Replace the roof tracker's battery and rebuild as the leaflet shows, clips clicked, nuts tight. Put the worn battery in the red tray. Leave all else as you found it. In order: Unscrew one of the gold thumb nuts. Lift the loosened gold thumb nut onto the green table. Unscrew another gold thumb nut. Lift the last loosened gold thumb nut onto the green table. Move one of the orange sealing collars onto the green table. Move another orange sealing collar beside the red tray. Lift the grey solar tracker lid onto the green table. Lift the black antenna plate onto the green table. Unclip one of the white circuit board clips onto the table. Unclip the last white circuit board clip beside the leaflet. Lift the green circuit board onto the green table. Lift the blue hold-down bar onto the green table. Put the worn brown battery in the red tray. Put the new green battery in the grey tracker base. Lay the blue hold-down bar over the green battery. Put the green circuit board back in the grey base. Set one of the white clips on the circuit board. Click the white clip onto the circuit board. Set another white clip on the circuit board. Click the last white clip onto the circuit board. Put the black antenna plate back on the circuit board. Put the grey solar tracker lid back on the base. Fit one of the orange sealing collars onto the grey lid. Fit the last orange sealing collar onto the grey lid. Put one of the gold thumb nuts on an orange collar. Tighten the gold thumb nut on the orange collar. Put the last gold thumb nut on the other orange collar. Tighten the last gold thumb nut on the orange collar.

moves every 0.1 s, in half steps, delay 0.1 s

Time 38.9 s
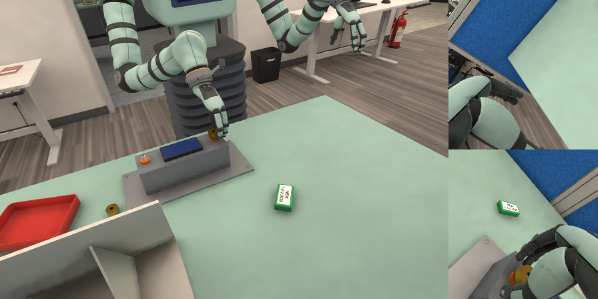C537 R486587382500600500540500408034t513516605i518562605m503563605e418570441 L583562447499600500461500592080t513510603i518411604m503410605e556572512

hold
hold
R500498500
Rt500503500i500497500m500497500
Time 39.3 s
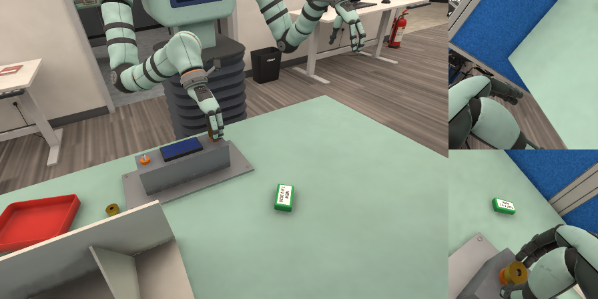C537 R484587380500600500540500408034t513516605i518562605m503562605e416569439 L583562447500600500461500592080t513510603i518411604m503410605e556572512

Rt500505500i500495500m500495500
Rt500505500i500495500m500495500
Rt500505500i500495500m500495500
Rt500505500i500495500m500495500
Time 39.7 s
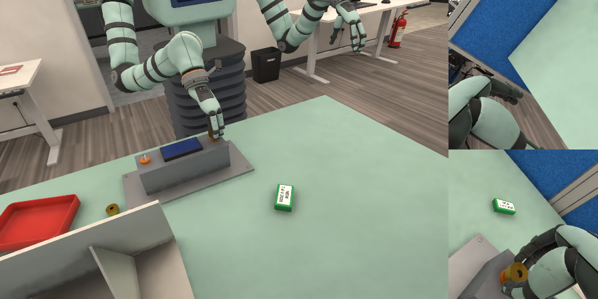C537 R484587380500600500540500408024t513520605i518557605m503558605e416569439 L583562448500600500461500592080t513510603i518411604m503410605e556572512

Rt500503499i500498499m500499499
Rt500507498i500496499m500499499
Rt500512497i500494498m500498499
R497496501500498500500m500497499
